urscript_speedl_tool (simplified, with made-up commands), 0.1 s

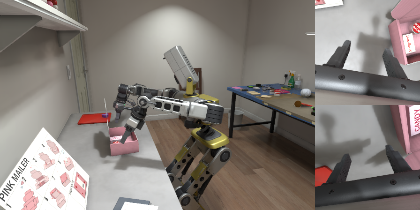R -277 492 1309, -26 97 -1, 2 0 -100, 71. L -161 430 900, -49 87 9, 17 0 99, 66. Base. Camera 1390, -1 29 96, 100 2 0

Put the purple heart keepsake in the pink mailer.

right: speedl(in_tool([-0.114, -0.218, 0.053, 0.25, 0.02, 0.61]), a=5)
right: rq_move(89)
left: speedl(in_tool([0.000, 0.000, 0.000, 0.00, 0.00, 0.00]), a=5)
left: rq_move(101)
set_base([0.000, 0.000, 0.00])
